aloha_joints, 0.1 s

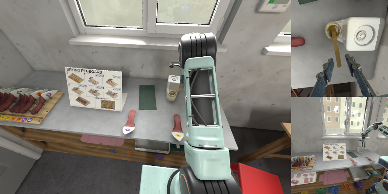R joints -7 54 -15 67 -1 57 80, 673 -73 170, 5 -22 -97, 99 16 1, 40. Torso joints 408. Base. Head 6 49. Camera -2 143 762, 66 7 -75, 10 -99 0
[-0.119, 0.949, -0.254, 1.162, -0.018, 0.993, 1.390, 0.29, 0.408, 0.000, 0.000, 0.000, 0.101, 0.852]

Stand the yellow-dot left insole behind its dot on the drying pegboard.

[-0.115, 0.883, -0.244, 1.218, -0.010, 0.991, 1.364, 0.20, 0.408, 0.000, 0.000, 0.000, 0.098, 0.850]
